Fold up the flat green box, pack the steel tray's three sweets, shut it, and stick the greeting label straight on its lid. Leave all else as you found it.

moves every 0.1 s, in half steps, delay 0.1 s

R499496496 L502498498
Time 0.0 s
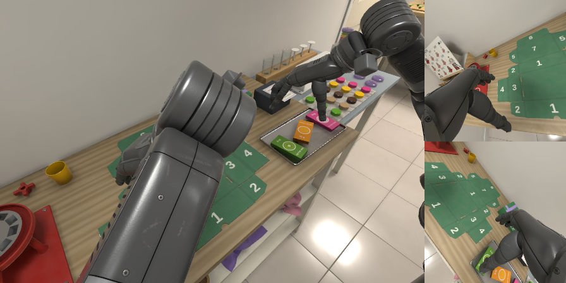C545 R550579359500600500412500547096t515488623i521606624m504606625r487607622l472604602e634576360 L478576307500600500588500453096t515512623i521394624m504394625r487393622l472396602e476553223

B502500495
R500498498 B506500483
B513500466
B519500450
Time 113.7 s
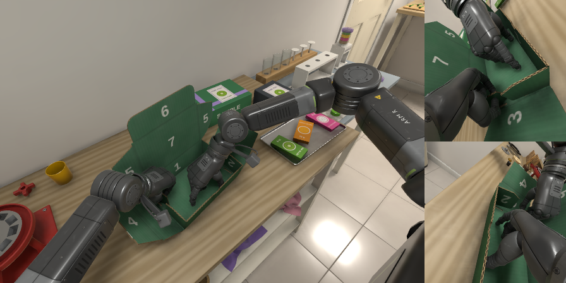C545 R492637339501600501419501442058t515496625i516595625m506544574r490541566l479539560e584571368 L461634335481597513444500417000t515465607i519451608m507455559r490457556l478458550e434584236

R501498483500514500500
R500500482498516499500
R498498480498516499500
R498500480500514500500
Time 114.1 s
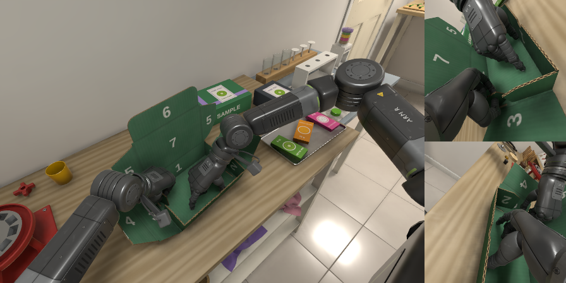C545 R492637335501600500414501449059t513496625i515597625m506544574r490541566l479539560e584568368 L461634335481597513444500417000t515465607i519451608m507455559r490457556l478458550e434584236

R498500483500512500500t503500499
R499500489500510500500
Rt504500499
Rt504500500
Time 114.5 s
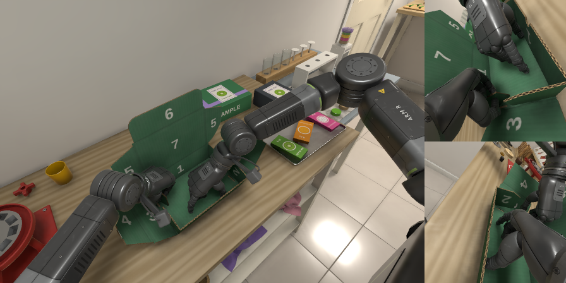C545 R492637332501600501410501456059t513497624i515597625m506544574r490541566l479539560e583565367 L461634336481597513444500417000t515465607i519451608m507455559r490457556l478458550e434584236

R500500500
Rt504499501
R499494502
R493472512e500488497
R488444521e504476495
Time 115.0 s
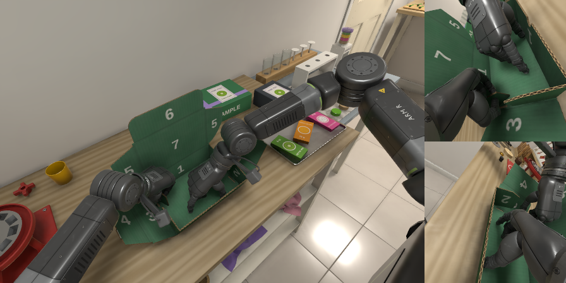C545 R492636332501600500410501456059t516497624i515597625m506544574r490541566l479539560e583564367 L461634336481597513444500417000t515465607i519451608m507455559r490457556l478458550e434584236

R491412521t500499500
R500396516t498500500
R515394523499500502500
R530406535496498505500t498501500e551478501
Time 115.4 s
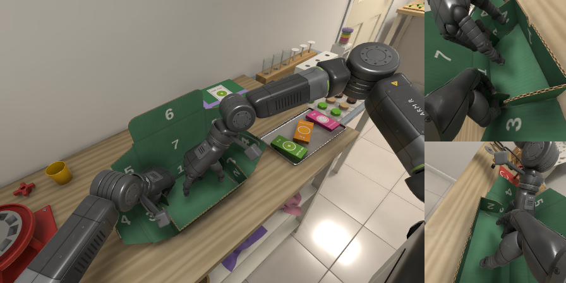C545 R491619336500600501410501456060t517496624i515597625m506544574r490541566l479539560e585558366 L461634336481597513444500417000t515465607i519451608m507455559r490457556l478458550e434584236

R550426559495496509500
R564448573493494512500
R572462583491494514500
R573468584490494515500e588536503
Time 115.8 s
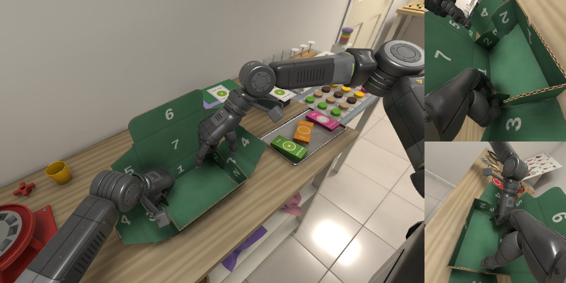C545 R502604348493600497412493454059t515497625i515597625m506544574r490541566l479539560e599558367 L461634335481597513444500417000t515465607i519451608m507455559r490457556l478458550e434584236

R575476582490492515500
R578484582489490517500
R579496583486488520500
R579504583485488521500e556542492
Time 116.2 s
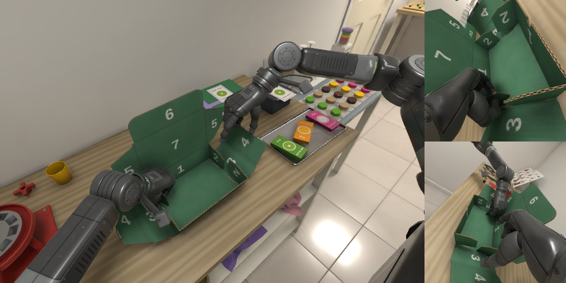C545 R517600365482598488416478450059t515497625i515597625m506544574r490541566l479539560e616567367 L461634336481597513444500417000t515465607i519451608m507455559r490457556l478458550e434584236

R579510583485486521500e545534490
R579510583484486523500
R578512582484486523500
R571512574486486520500e499542502
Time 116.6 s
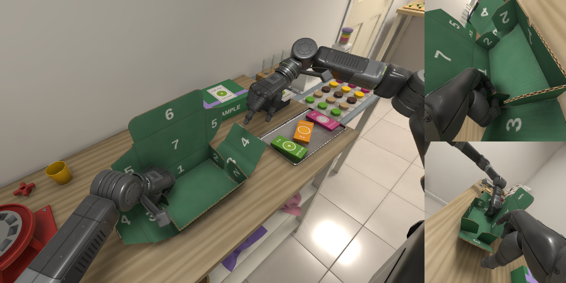C545 R533601381467591475427459446059t515497625i515597625m506544574r490541566l479539560e626575366 L461634336481597513444500417000t515465607i519451608m507455559r490457556l478458550e434584236

R543506546493490512500e493530502
R513504516e493516502
hold
hold
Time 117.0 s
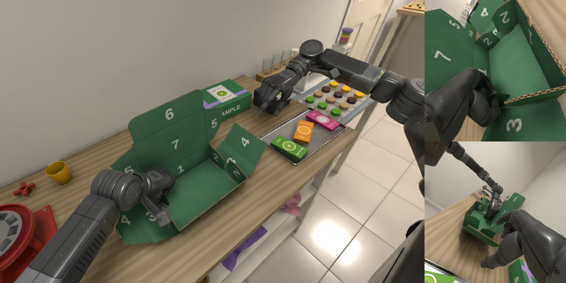C545 R541602389461587469433450444059t515497625i515597625m506544574r490541566l479539560e626581366 L461634336481597513444500417000t515465607i519451608m507455559r490457556l478458550e434584236

hold
hold
hold
R493498499
hold
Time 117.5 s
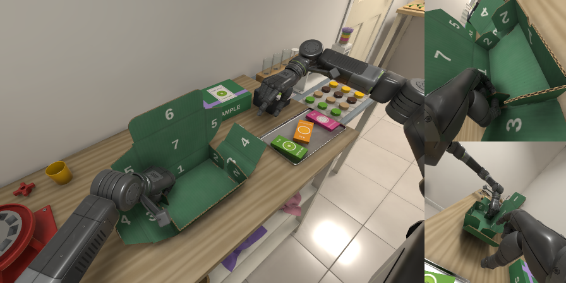C545 R541603389462587469433451444059t515497625i515597625m506544574r490541566l479539560e626581366 L461634336481597513444500417000t515465607i519451608m507455559r490457556l478458550e434584236

hold
hold
Rt500509500i506501500m500496501r500498495l500499495
Rt499521500m500500505
Rt498527501m499502507r500498495
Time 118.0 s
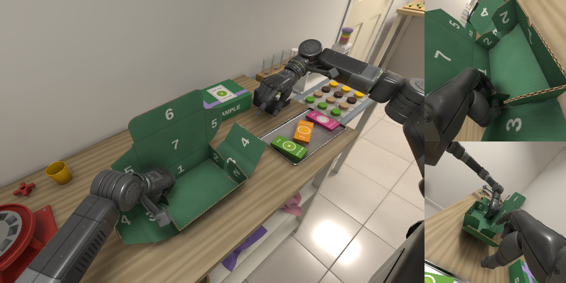C545 R541602389462587469433451444057t515499625i517598625m506543574r490540565l479539559e625581366 L461634336481597513444500417000t515465607i519451608m507455559r490457556l478458550e434584236

Rt499523500m499503507r500499496
Rt501520499m499503507r500499497
Rt502514499m500504507
Rt501509499m500504507
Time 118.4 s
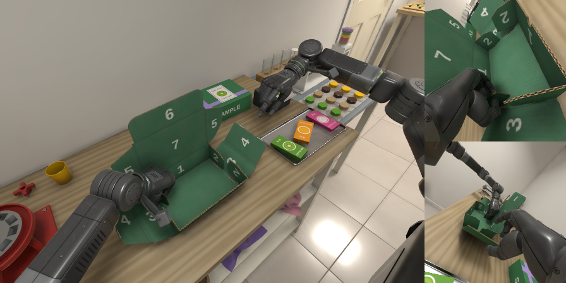C545 R541602389462587469433451444031t514525625i521598625m505544582r490538560l479538555e625581366 L461634336481597513444500417000t515465607i519451608m507455559r490457556l478458550e434584236

Rm500505507
Rm500505507
Rm500506507
Rm500506507
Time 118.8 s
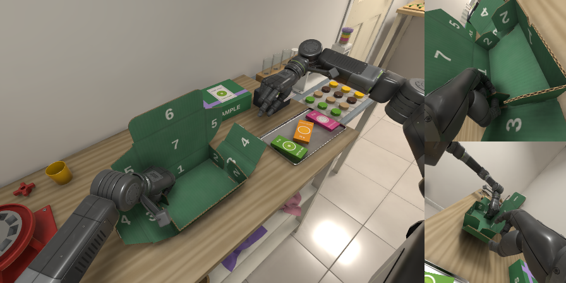C545 R541602389462587469433451444023t515537624i521598625m505551592r490538559l479538555e625581366 L461634336481597513444500417000t515465607i519451608m507455559r490457556l478458550e434584236

Rm500507506
Rm500507506
Rm500494501
Rm500501504
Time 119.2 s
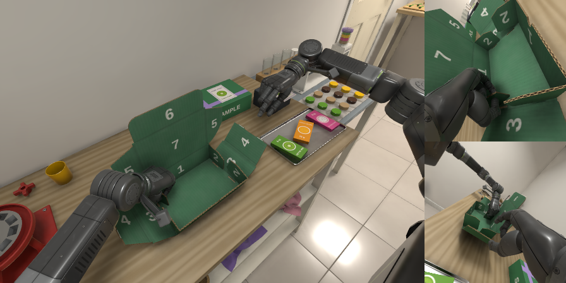C545 R541602389462587469433451444027t515537624i521599625m505559601r490538559l479538554e625581366 L461634336481597513444500417000t515465607i519451608m507455559r490457556l478458550e434584236

Rm499508506
Rm499508506
Rm499509505
Rm500509505
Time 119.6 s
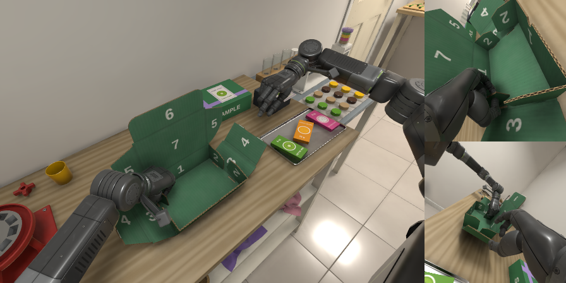C545 R541602389462587469433451444028t515537624i521599625m505562606r490538559l479538555e625581366 L461634336481597513444500417000t515465607i519451608m507455559r490457556l478458550e434584236

Rm500510505
Rm500510504
Rm500510503
Rm500508503
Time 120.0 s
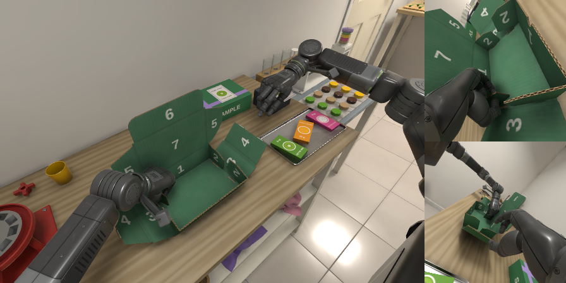C545 R541602389462587469433451444034t515537624i521599625m504573612r490538559l479538555e625581366 L461634336481597513444500417000t515465607i519451608m507455559r490457556l478458550e434584236

Rm500506503
Rm500504503
Rm500503503
Rm500496503
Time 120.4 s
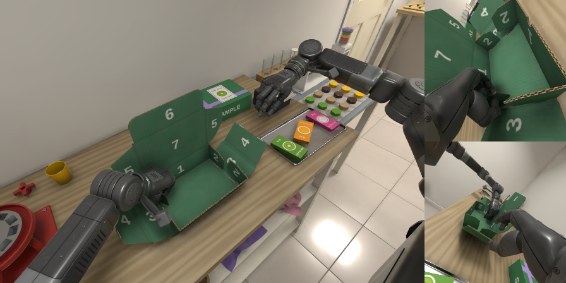C545 R541602389462587469433451444039t515537624i521599625m504583617r490538559l479538555e625581366 L461634336481597513444500417000t515465607i519451608m507455559r490457556l478458550e434584236

Rm500504502
Rm500505502
Rm500507502
Rm500505502
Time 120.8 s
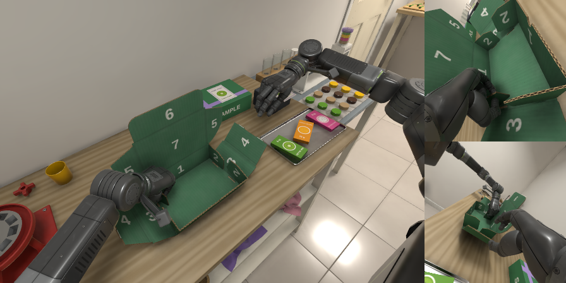C545 R541602389462587469433451444041t515537624i521599625m504587620r490538559l479538555e625581366 L461634336481597513444500417000t515465607i519451608m507455559r490457556l478458550e434584236

Rm500504502
Rm500504502
Rm500504502
Rm500504502
Rm500504501
Rm500503501
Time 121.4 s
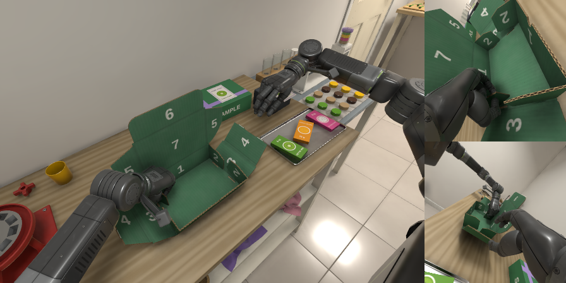C545 R541602389462587469433451444045t515537624i521599625m504595624r490538559l479538554e625581366 L461634336481597513444500417000t515465607i519451608m507455559r490457556l478458550e434584236

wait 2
Rt501486500i500490501m500487500
Ri500487502m499488501
Rt500487500i500487501m498491501
Ri500487500m500487498
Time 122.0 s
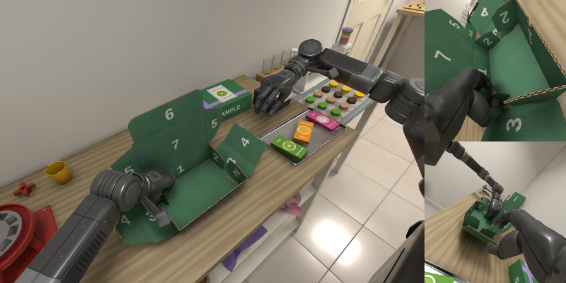C545 R541602389462587469433451444047t516527624i521590626m504589626r490538559l479538555e625581366 L461634336481597513444500417000t515465607i519451608m507455559r490457556l478458550e434584236

Ri500489499m501487498
Ri500491499m502487497
Ri500494499m501488496
Rm500488496
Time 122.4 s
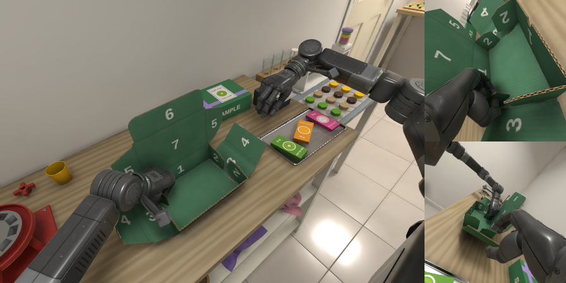C545 R541602389462587469433451444039t515521624i521576626m504574624r490538559l479538554e625581366 L461634336481597513444500417000t515465607i519451608m507455559r490457556l478458550e434584236

Rm500489495
Rm500489495
Rm500489494
Rm500490494
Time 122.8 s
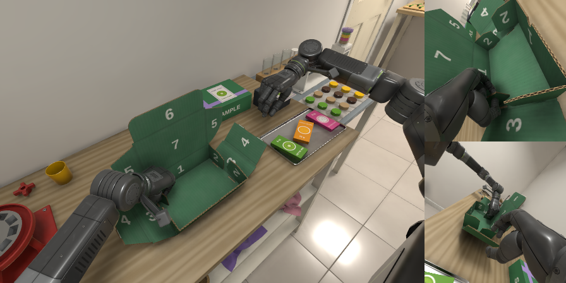C545 R541602389462587469433451444030t515521624i521573625m505560618r490538559l479538554e625581366 L461634336481597513444500417000t515465607i519451608m507455559r490457556l478458550e434584236

Rm500490493
Rm501491493
Rm501491492
Rm502492492
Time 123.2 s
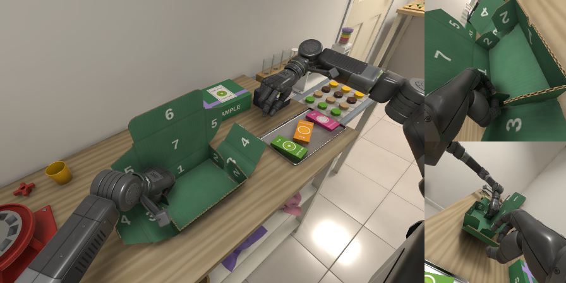C545 R541602389462587469433451444023t515521624i521573625m504547609r490538559l479538554e625581366 L461634336481597513444500417000t515465607i519451608m507455559r490457556l478458550e434584236

Rm501493492
Rm500493491
Rm499494491
Rm499494491
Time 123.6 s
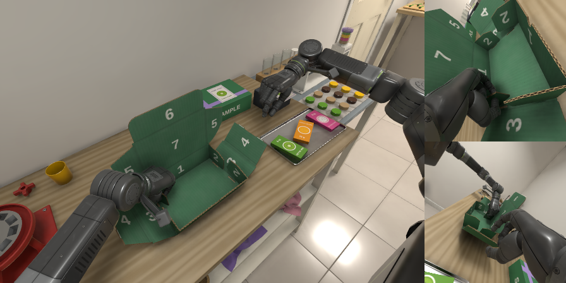C545 R541602389462587469433451444019t515521624i521573625m506538600r490538559l479538555e625581366 L461634336481597513444500417000t515465607i519451608m507455559r490457556l478458550e434584236

Rm500495491
Rm500496491
Rm500497491
Rm500498493
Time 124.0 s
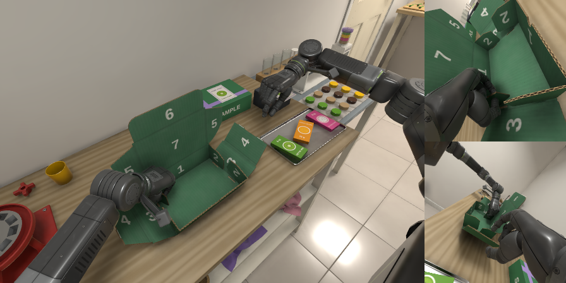C545 R541602389462587469433451444015t515521624i521573625m506530587r490538559l479538554e625581366 L461634336481597513444500417000t515465607i519451608m507455559r490457556l478458550e434584236

Rm500500494
Rm500501496
Rm500503498
Rm500502497
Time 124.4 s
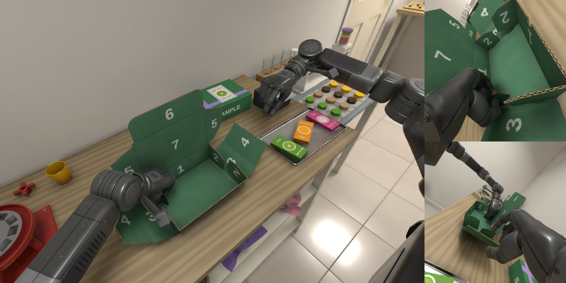C545 R541602389462587469433451444015t515521624i521573625m505529578r490538559l479538554e625581366 L461634336481597513444500417000t515465607i519451608m507455559r490457556l478458550e434584236

Rm500501496
Rm500501496
Rm500502496
Rm500502497
Rm500502497
Rm500502497
Rm500502497
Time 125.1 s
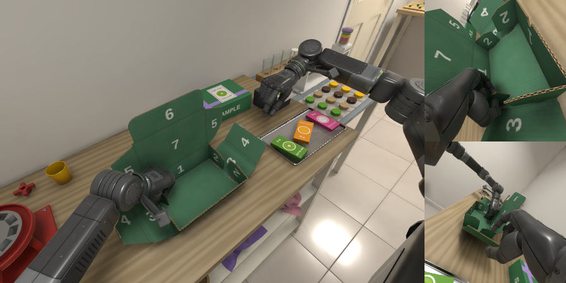C545 R541602389462587469433451444017t515521624i521573625m505534570r490538559l479538555e625581366 L461634336481597513444500417000t515465607i519451608m507455559r490457556l478458550e434584236

Rm500502497
Rm500503498
Rm500503498
Rm500503498
Rm500503497
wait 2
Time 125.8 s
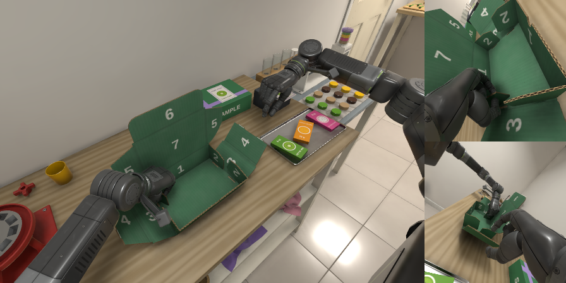C545 R541602389462587469433451444020t515521624i521573625m505539565r490538559l479538554e625581366 L461634336481597513444500417000t515465607i519451608m507455559r490457556l478458550e434584236

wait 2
R467504468503504484500e497500500
R434508435504508470500e482498506
R415508417508508462500e470486509
R417508419508508462500e453474513
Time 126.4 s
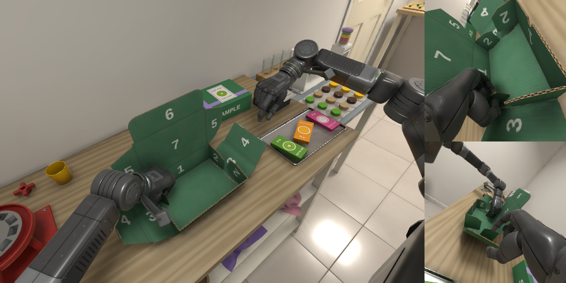C545 R535604383470591471427459445021t515521624i521572625m505541564r490538559l479538554e624581367 L461634336481597513444500417000t515465607i519451608m507455559r490457556l478458550e434584236

R418510420508508462500e443468513
R418512420506510461500e429464511
R420518424508510462500
R426528429507508467500
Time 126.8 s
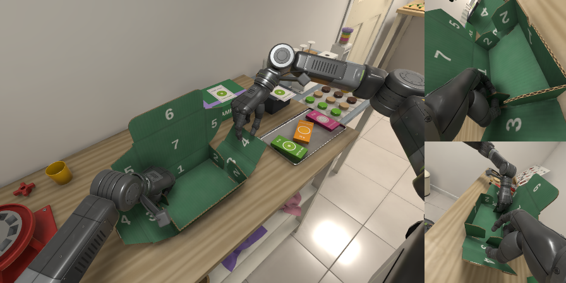C545 R522606369492597476417480448021t515521624i521572625m505541564r490538559l479538554e612575369 L461634336481597513444500417000t515465607i519451608m507455559r490457556l478458550e434584236

R450554451505504478500
R477574478502502488500e475518502
R495570496500502497500e496522502
R499550502
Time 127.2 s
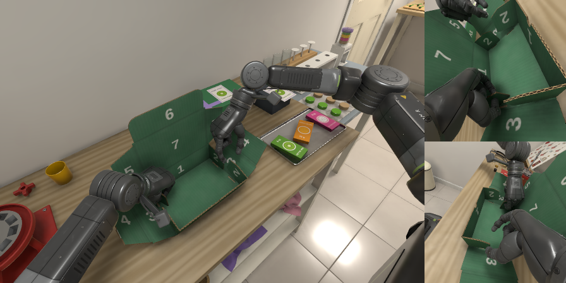C545 R510616357511597480413500451020t515521624i521572625m505541564r490538559l479538554e600574370 L461634335481597513444500417000t515465607i519451608m507455559r490457556l478458550e434584236

R499536502
R500534500
R500522500
hold
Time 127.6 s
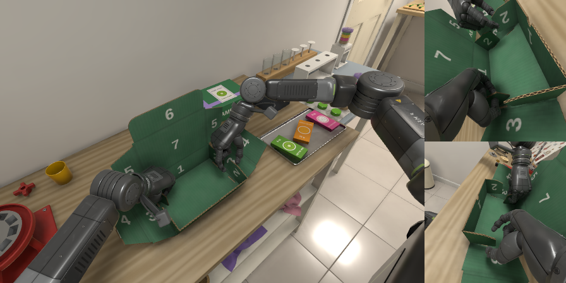C545 R510625357511597480412500452020t515521624i521572625m505541564r490538559l479538554e600578370 L461634336481597513444500417000t515465607i519451608m507455559r490457556l478458550e434584236

hold
R498498499
hold
Rt500514500i501494501
Rt500516499i501491499
Rt500516499i500490499
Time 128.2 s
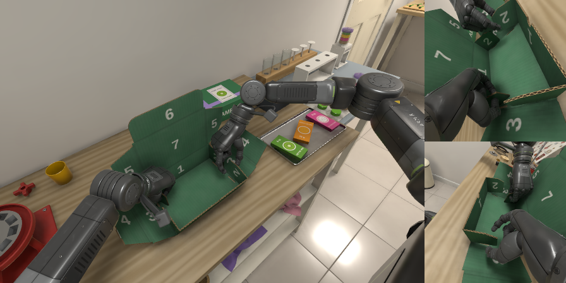C545 R510627357511597480412500452017t515524624i522571626m505541564r490538559l479538554e600578370 L461634336481597513444500417000t515465607i519451608m507455559r490457556l478458550e434584236

Rt501516497i499489497
Ri499490498
Ri499491497
Rt501506499i499491498
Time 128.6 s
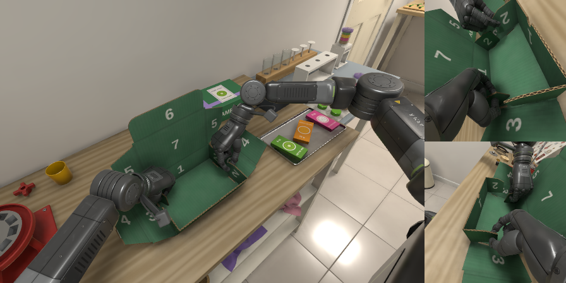C545 R510627357511597480412500452000t516543622i521558624m505541564r490538559l479538554e600578370 L461634336481597513444500417000t515465607i519451608m507455559r490457556l478458550e434584236

Rt502508498i499490497
Rt503512496i500490496
Rt504515495i500488495
Rt505517493
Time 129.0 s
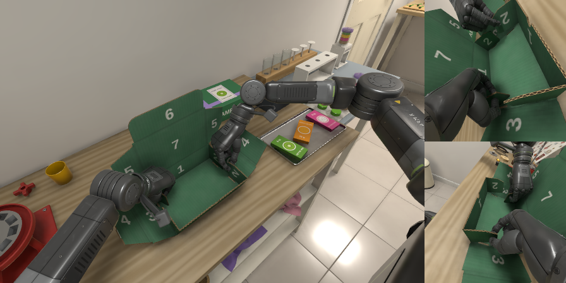C545 R510626357511597480412500452000t516544623i522556624m505541564r490538559l479538554e600578370 L461634336481597513444500417000t515465607i519451608m507455559r490457556l478458550e434584236

Rt505518491
hold
hold
hold
